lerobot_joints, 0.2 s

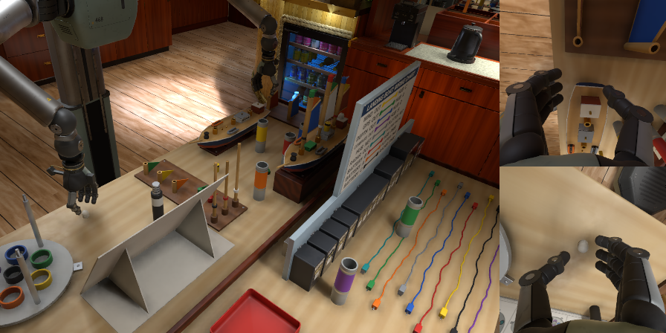R joints 81 68 -122 95 -50 -6 3, 414 -455 873, -2 0 -100, -39 92 1, 40, tips 0 -29 145, 23 27 147, 0 28 146, -23 27 146. L joints 94 58 -122 70 -64 9 -83, 536 538 975, -1 5 -100, 99 -12 -1, 63, tips 0 41 145, 23 -40 146, 0 -40 147, -23 -39 146. Torso joints 894. Base. Camera 1316 -1017 1726, -38 72 -57, 85 51 7
{"right_j1.pos": 81.2, "right_j2.pos": 67.6, "right_j3.pos": -122.5, "right_j4.pos": 94.9, "right_j5.pos": -50.3, "right_j6.pos": -6.0, "right_j7.pos": 3.2, "right_grip.pos": 32, "right_thumb_x.pos": 0.0, "right_thumb_y.pos": -29.3, "right_thumb_z.pos": 144.6, "right_index_x.pos": 23.0, "right_index_y.pos": 27.5, "right_index_z.pos": 146.6, "right_middle_x.pos": 0.0, "right_middle_y.pos": 28.1, "right_middle_z.pos": 146.4, "right_ring_x.pos": -23.0, "right_ring_y.pos": 27.5, "right_ring_z.pos": 146.4, "left_j1.pos": 93.5, "left_j2.pos": 58.2, "left_j3.pos": -122.3, "left_j4.pos": 70.0, "left_j5.pos": -63.7, "left_j6.pos": 8.5, "left_j7.pos": -83.3, "left_grip.pos": 50, "left_thumb_x.pos": 0.0, "left_thumb_y.pos": 41.4, "left_thumb_z.pos": 144.8, "left_index_x.pos": 23.0, "left_index_y.pos": -39.8, "left_index_z.pos": 146.4, "left_middle_x.pos": 0.0, "left_middle_y.pos": -39.6, "left_middle_z.pos": 146.6, "left_ring_x.pos": -23.0, "left_ring_y.pos": -39.3, "left_ring_z.pos": 146.3, "t1.pos": 894.2, "forward.pos": 0.0, "left.pos": 0.0, "turn_left.pos": 0.0}

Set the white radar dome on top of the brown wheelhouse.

{"right_j1.pos": 80.7, "right_j2.pos": 67.6, "right_j3.pos": -122.5, "right_j4.pos": 94.3, "right_j5.pos": -49.7, "right_j6.pos": -6.0, "right_j7.pos": 3.0, "right_grip.pos": 32, "right_thumb_x.pos": 0.0, "right_thumb_y.pos": -29.0, "right_thumb_z.pos": 144.4, "right_index_x.pos": 23.0, "right_index_y.pos": 27.8, "right_index_z.pos": 146.7, "right_middle_x.pos": 0.0, "right_middle_y.pos": 27.6, "right_middle_z.pos": 146.0, "right_ring_x.pos": -23.0, "right_ring_y.pos": 27.8, "right_ring_z.pos": 146.5, "left_j1.pos": 93.6, "left_j2.pos": 58.2, "left_j3.pos": -122.3, "left_j4.pos": 70.1, "left_j5.pos": -63.7, "left_j6.pos": 8.5, "left_j7.pos": -83.2, "left_grip.pos": 50, "left_thumb_x.pos": 0.0, "left_thumb_y.pos": 41.9, "left_thumb_z.pos": 144.8, "left_index_x.pos": 23.0, "left_index_y.pos": -39.7, "left_index_z.pos": 146.4, "left_middle_x.pos": 0.0, "left_middle_y.pos": -40.0, "left_middle_z.pos": 146.6, "left_ring_x.pos": -23.0, "left_ring_y.pos": -39.6, "left_ring_z.pos": 146.3, "t1.pos": 894.2, "forward.pos": 0.0, "left.pos": 0.0, "turn_left.pos": 0.0}
